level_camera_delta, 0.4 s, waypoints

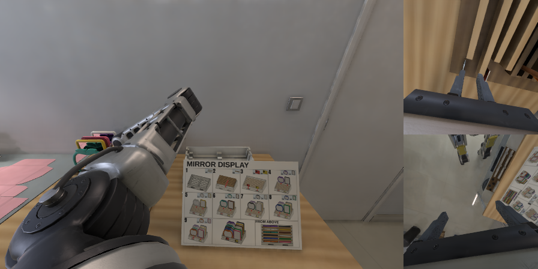R 295 159 -20, 0 100 0, -57 0 82, 110. L -291 441 447, 0 100 0, -4 0 100, 28. Base. Head 55 25. Camera 563, 0 42 91, 100 0 0

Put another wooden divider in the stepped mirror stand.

R500500500 L384507473500503500500 B500500500
